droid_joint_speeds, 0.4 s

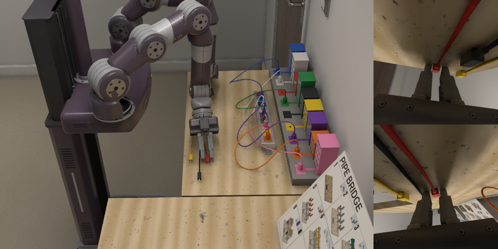R joints -31 60 3 122 111 -48 6, 346 -196 19, 9 -76 -65, 99 11 1, 18. L joints -11 44 32 108 98 -50 5, 346 304 19, 0 77 -64, -100 0 -1, 18. Torso joints 692. Base. Camera 364 -1375 1049, -5 79 -61, 100 3 -5

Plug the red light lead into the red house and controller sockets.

[0.00, 0.00, 0.00, 0.00, 0.01, 0.00, -0.01, 1.00, 0.00, 0.00, 0.00, 0.00, 0.00, 0.00, 0.00, 1.00, 0.000, 0.000, 0.000, 0.000]
